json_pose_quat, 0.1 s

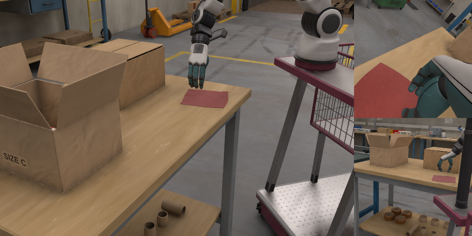R 793 -33 859, 0 0 -100, 49 87 0, 32, tips 15 23 124, 21 70 125, 4 71 125, -12 72 122. Camera 1215 1148 1299, -24 -87 -42, -96 27 -1
{"arm": {"position": [0.793, -0.033, 0.859], "rotation": [0.001, -0.254, -0.967, -0.001], "gripper": 0.032, "thumb": [0.015, 0.023, 0.124], "index": [0.021, 0.070, 0.125], "middle": [0.004, 0.071, 0.125], "ring": [-0.012, 0.072, 0.122]}}

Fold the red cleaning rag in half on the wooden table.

{"arm": {"position": [0.795, -0.018, 0.855], "rotation": [0.001, -0.255, -0.967, -0.002], "gripper": 0.034, "thumb": [0.015, 0.022, 0.125], "index": [0.021, 0.071, 0.126]}}
